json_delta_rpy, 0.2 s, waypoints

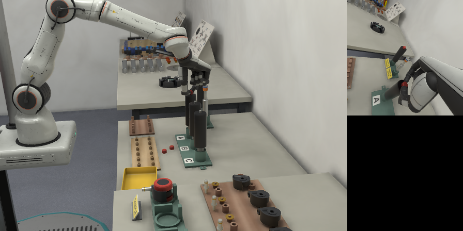R 685 67 206, 2 3 -100, 66 75 4, 5, tips 25 47 154, 26 83 156, 9 64 89, -14 61 80, -31 60 73. Base. Camera 425 -1483 701, 11 93 -35, 99 -13 -3

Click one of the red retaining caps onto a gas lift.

{"arm": {"position": {"x": 0.1, "y": -0.8, "z": -4.9}, "grip": 0.00, "thumb": {"thumb_x": 0.7, "thumb_y": 5.4, "thumb_z": -2.5}, "index": {"index_x": 0.9, "index_y": -6.1, "index_z": -2.6}, "middle": {"middle_x": 0.0, "middle_y": 0.0, "middle_z": -0.1}, "ring": {"ring_x": -0.2, "ring_y": 0.4, "ring_z": -0.3}, "little": {"little_x": 0.5, "little_y": 0.0, "little_z": 0.0}}}
